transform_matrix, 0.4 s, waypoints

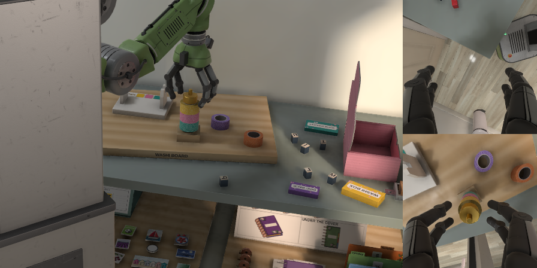R 206 -565 965, 0 0 -100, -91 -42 0, 66, tips 19 -41 146, 18 41 146, -18 42 147, -18 -42 147. L 527 -26 987, 5 -12 -99, -93 35 -9, 126, tips 18 74 147, 18 -74 147, -18 -74 147, -18 74 147. Base. Camera -1071 347 1707, 70 -53 -48, -57 -82 6
right matrix: 0.424 -0.906 0.003 0.206 -0.906 -0.424 -0.003 -0.565 0.004 -0.002 -1.000 0.965; gripper: 0.066; thumb: 0.019 -0.041 0.146; index: 0.018 0.041 0.146; middle: -0.018 0.042 0.147; ring: -0.018 -0.042 0.147
left matrix: -0.359 -0.932 0.053 0.527 -0.928 0.350 -0.123 -0.026 0.096 -0.093 -0.991 0.987; gripper: 0.126; thumb: 0.018 0.074 0.147; index: 0.018 -0.074 0.147; middle: -0.018 -0.074 0.147; ring: -0.018 0.074 0.147
base: 0.000 0.000 0.000

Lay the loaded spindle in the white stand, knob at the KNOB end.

right matrix: 0.932 -0.338 0.133 0.206 -0.344 -0.939 0.021 -0.565 0.118 -0.065 -0.991 0.952; thumb: 0.018 -0.041 0.147; middle: -0.018 0.042 0.146
left matrix: -0.358 -0.932 0.053 0.527 -0.928 0.350 -0.125 -0.025 0.098 -0.094 -0.991 0.986
